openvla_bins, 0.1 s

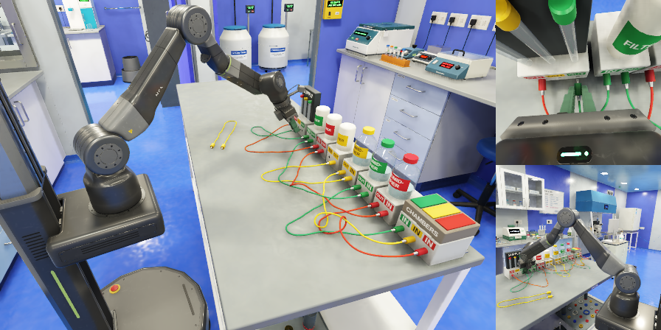R 196 -152 1187, 46 68 57, 26 51 -82, 13. Base. Camera 547, -2 -85 -53

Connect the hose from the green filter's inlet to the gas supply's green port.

129 129 129 128 128 128 0 128 128 128
